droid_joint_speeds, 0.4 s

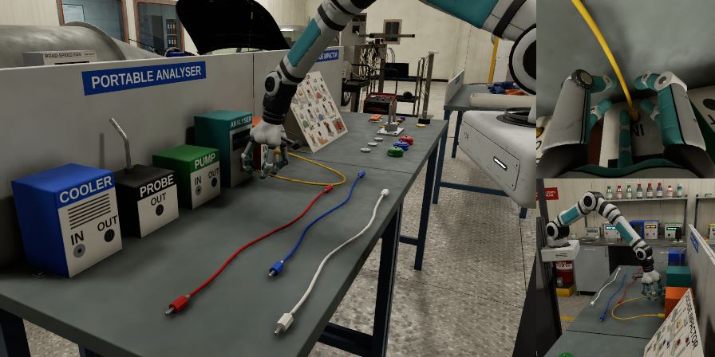R joints 36 55 81 11 31 -51, 620 -382 48, 23 -5 -97, 97 11 23, 52, tips 0 -35 146, 32 -10 146, 19 27 146, -21 25 146, -31 -10 146. Torso joints 800. Base. Camera 404 775 419, 16 -93 -32, -99 -17 0

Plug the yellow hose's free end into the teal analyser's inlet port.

[0.01, -0.02, 0.03, 0.01, -0.01, -0.01, 0.65, 0.000, 0.004, 0.002, -0.003, 0.000, 0.002, -0.002, -0.003, 0.000, 0.001, 0.004, 0.001, 0.000, 0.000, 0.000, 0.000, 0.000, 0.000, 0.000]
